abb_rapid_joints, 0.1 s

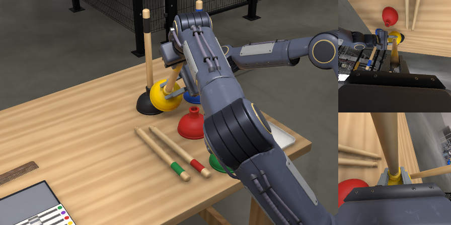R joints -7 54 -7 58 46 29 53, 774 -78 129, 67 53 -52, 70 -22 68, 31. L joints -2 31 38 66 -35 56 -167, 618 29 326, 57 -41 -72, 43 89 -16, 21. Torso joints 407. Camera -97 790 869, 59 -59 -56, -72 -69 -3
T_ROB_R: MoveAbsJ [-7.1,54.1,-7.1,58.1,46.2,28.7,52.5], vmax, fine, tool0;
T_ROB_R: g_MoveTo 31.4;
T_ROB_L: MoveAbsJ [-1.8,31.3,38.2,65.8,-34.5,56.0,-167.4], vmax, fine, tool0;
T_ROB_L: g_MoveTo 21.1;
Set_torso [406.6];

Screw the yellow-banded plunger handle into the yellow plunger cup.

T_ROB_R: MoveAbsJ [-7.2,54.1,-7.4,57.9,46.1,29.0,53.0], vmax, fine, tool0;
T_ROB_R: g_MoveTo 21.6;
T_ROB_L: MoveAbsJ [-1.9,31.4,38.2,65.5,-34.3,56.6,-167.5], vmax, fine, tool0;
T_ROB_L: g_MoveTo 32.1;
